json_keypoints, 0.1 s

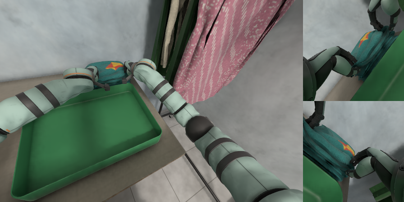R 826 -137 793, 43 7 -90, 89 14 44, 23, tips 13 22 105, 18 58 105, 4 57 105. L 797 14 792, 43 -6 -90, -89 12 -44, 13, tips 13 -27 104, 17 -53 105, 3 -53 105. Base. Head -21 24. Camera 282 -33 1160, 63 -32 -70, -32 -94 13
{"right": {"points": [774.2, -145.2, 901.0, 806.9, -139.7, 783.7, 845.1, -133.7, 802.5], "thumb": [12.6, 21.8, 104.6], "index": [17.8, 57.5, 105.3], "middle": [3.6, 57.2, 105.2]}, "left": {"points": [744.4, 21.3, 900.0, 781.9, 16.1, 785.0, 811.2, 12.0, 799.5], "thumb": [13.1, -27.4, 103.7], "index": [17.5, -53.3, 104.9], "middle": [3.2, -52.6, 105.3]}, "base": [0.0, 0.0, 0.000], "head": [-0.359, 0.422]}

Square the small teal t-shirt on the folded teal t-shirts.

{"right": {"points": [777.3, -144.6, 910.7, 803.1, -140.8, 791.7, 841.7, -134.7, 807.7], "thumb": [12.5, 22.0, 104.6], "index": [17.8, 56.5, 105.3], "middle": [3.7, 57.0, 105.2]}, "left": {"points": [747.7, 19.8, 910.0, 777.6, 15.2, 792.6, 808.2, 11.0, 805.3], "thumb": [13.2, -27.2, 103.8], "index": [17.5, -53.1, 104.9], "middle": [3.3, -52.4, 105.4]}, "base": [-0.1, 0.0, 0.000]}
